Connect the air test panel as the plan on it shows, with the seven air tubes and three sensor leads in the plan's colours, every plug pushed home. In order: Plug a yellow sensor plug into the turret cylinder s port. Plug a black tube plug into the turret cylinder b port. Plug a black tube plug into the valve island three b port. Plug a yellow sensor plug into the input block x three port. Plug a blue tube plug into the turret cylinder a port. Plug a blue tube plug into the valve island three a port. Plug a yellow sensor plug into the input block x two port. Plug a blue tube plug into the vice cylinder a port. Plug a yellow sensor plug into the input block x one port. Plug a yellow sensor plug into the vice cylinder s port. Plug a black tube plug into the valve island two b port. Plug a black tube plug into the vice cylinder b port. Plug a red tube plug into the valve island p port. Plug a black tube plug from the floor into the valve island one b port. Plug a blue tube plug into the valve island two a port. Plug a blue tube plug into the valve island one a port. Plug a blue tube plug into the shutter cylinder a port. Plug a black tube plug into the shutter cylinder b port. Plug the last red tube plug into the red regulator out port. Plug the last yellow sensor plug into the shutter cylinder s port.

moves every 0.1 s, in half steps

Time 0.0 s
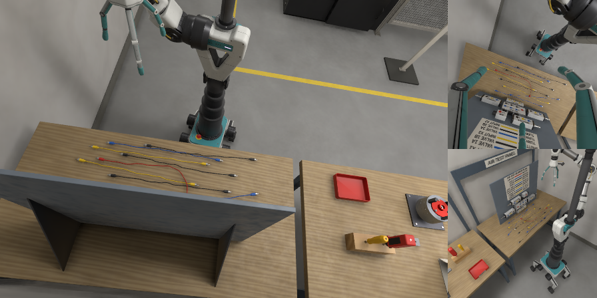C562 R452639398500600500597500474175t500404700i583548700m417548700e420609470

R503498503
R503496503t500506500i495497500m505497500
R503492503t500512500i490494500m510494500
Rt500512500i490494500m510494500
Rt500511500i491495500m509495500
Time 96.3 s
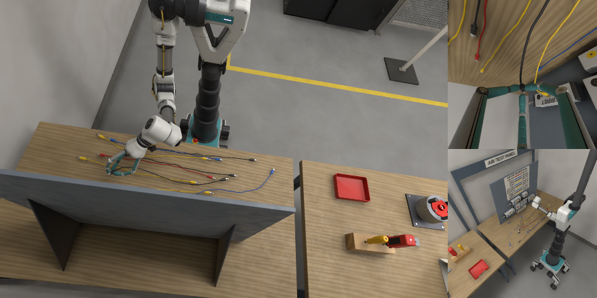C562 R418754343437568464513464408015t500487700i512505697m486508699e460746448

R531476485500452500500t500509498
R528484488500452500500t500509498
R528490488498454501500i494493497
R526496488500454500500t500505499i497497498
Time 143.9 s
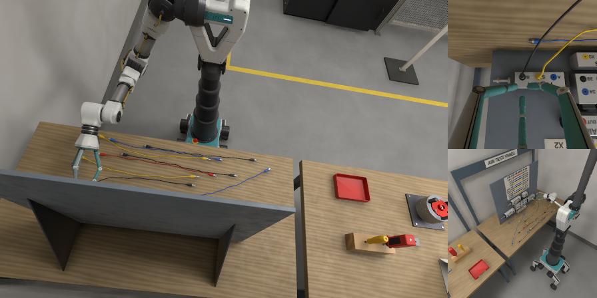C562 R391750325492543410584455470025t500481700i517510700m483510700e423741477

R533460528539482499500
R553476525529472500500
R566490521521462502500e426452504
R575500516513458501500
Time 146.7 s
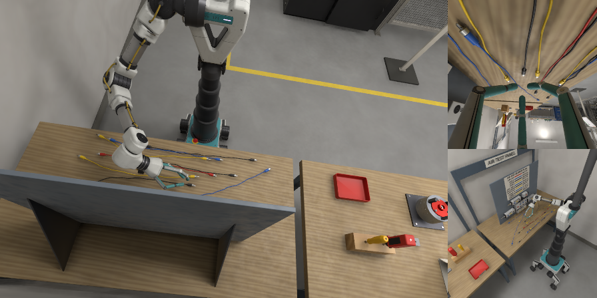C562 R490772342573568494538467587025t500481700i516510700m483509700e413725436

R529536506
R516520504
hold
hold
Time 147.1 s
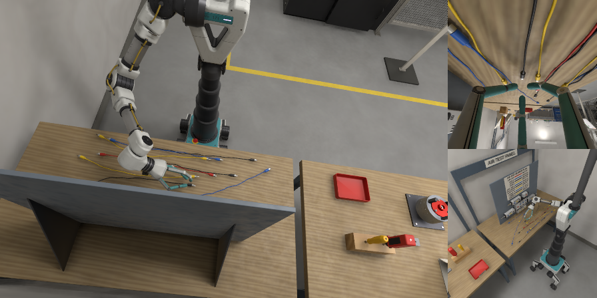C562 R493776343573568494537467587025t500481700i516510700m483509700e415727436

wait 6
R502498501
hold
hold
R509512502500504500500t500502499i497498499m503499499
R515528502500508500500t500508498i490494497m510495497
R518546503502512499500t500502500i497498499m502499500
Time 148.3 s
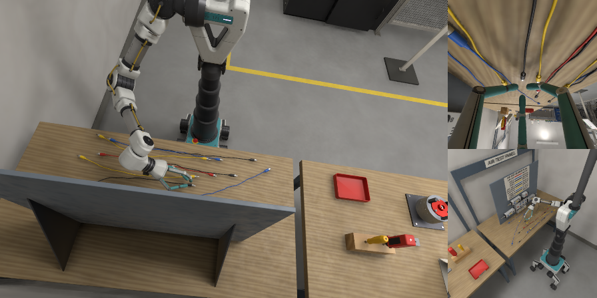C562 R494778343573568493539467586017t500485699i512507699m487507698e416727437

R518552503500512500500t500506498i491495497m508495497
R511546503t500497501i504502501m497502501
R509532502
R504518501500502500500m495503502
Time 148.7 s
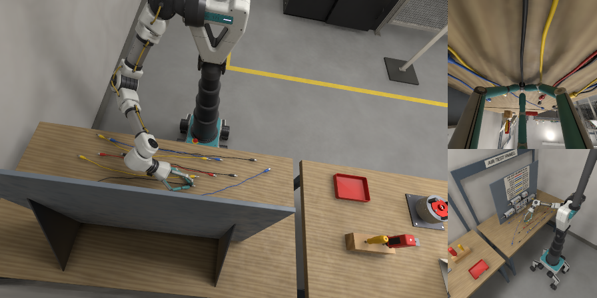C562 R496786343573568489543467584015t500485699i512507699m488507698e419730439

Ri502501501m498501501
hold
Ri502500501
Rt500498501
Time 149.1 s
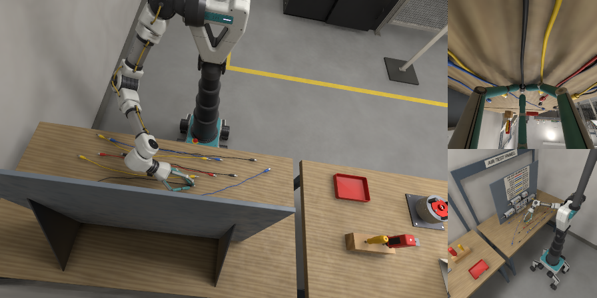C562 R496787342573568489544467584017t500485699i512508699m486508699e419731439

Ri503500501
hold
Rt500497501
Ri504500501
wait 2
Rt500514498i483489493
hold
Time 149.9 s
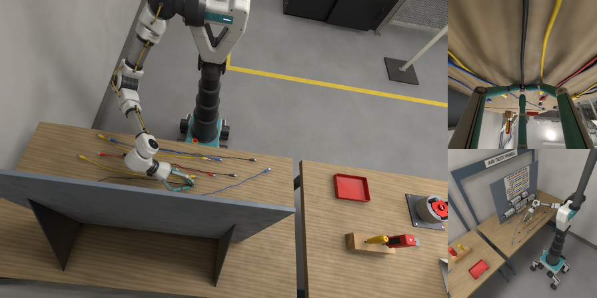C562 R496787342573568489544467584014t500488699i510507698m486508699e419731439

Rt500510498i486490494
Rt500507498i492486495
Ri496485496
R503502503t500508497i497486496
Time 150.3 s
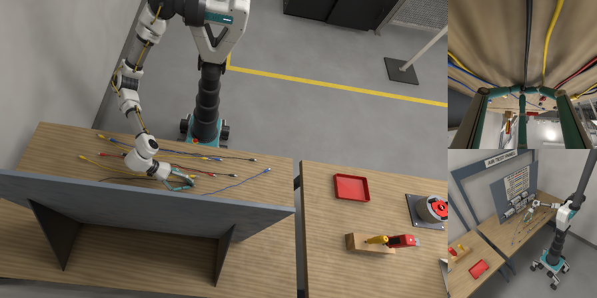C562 R496787342573568489544467584012t500490700i506509697m486508699e419731439

hold
Rt500509497
Ri493487496
hold
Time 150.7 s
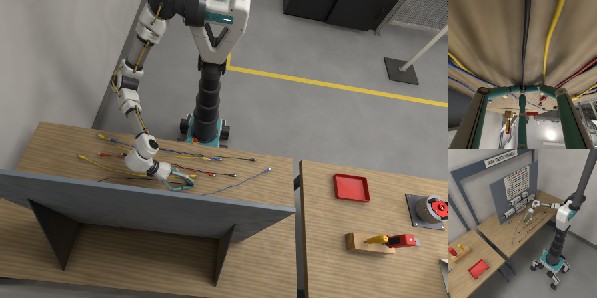C562 R496787342573568488544467584012t500490699i509509698m486508699e419731439

hold
hold
R503498503
R503492503
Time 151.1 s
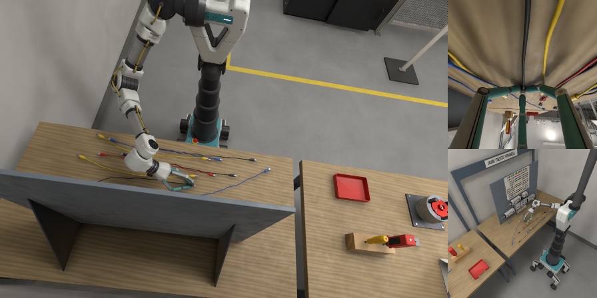C562 R496787342573568489544467584013t500490699i509509698m486508699e419731439

R501478504501502502500
R499458502500508500500
R494438502500518500500e482500526
R489426499500530500500
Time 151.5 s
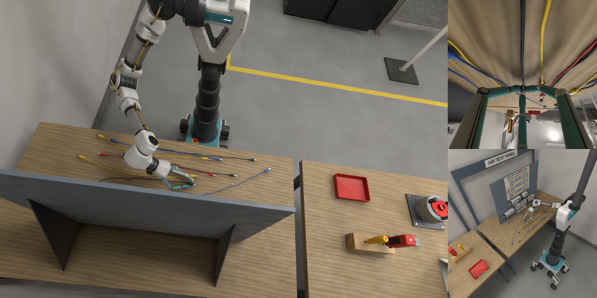C562 R495782342572568486548467582013t500490699i509508698m486508699e417730441

R485420498502538499500
R483420499502542499500
R479426498502544499500
R472434497500544500500
